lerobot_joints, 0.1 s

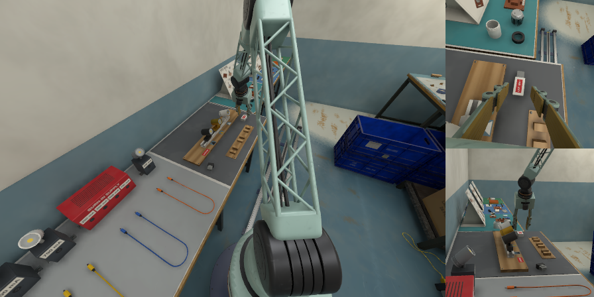R joints 29 48 92 -35 22 61, 849 -535 77, 22 -37 -90, -86 -52 1, 66. Torso joints 66. Base. Head -32 45. Camera 49 167 716, 60 -38 -70, -53 -85 0
{"j1.pos": 28.8, "j2.pos": 48.1, "j3.pos": 91.6, "j4.pos": -35.4, "j5.pos": 22.1, "j6.pos": 61.0, "grip.pos": 37, "t1.pos": 65.8, "forward.pos": 0.0, "left.pos": 0.0, "turn_left.pos": 0.0, "pan.pos": -32.1, "tilt.pos": 44.8}

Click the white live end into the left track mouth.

{"j1.pos": 29.0, "j2.pos": 48.1, "j3.pos": 91.5, "j4.pos": -34.1, "j5.pos": 22.1, "j6.pos": 59.7, "grip.pos": 37, "t1.pos": 65.8, "forward.pos": -0.1, "left.pos": 0.1, "turn_left.pos": 0.0, "pan.pos": -32.0, "tilt.pos": 44.8}
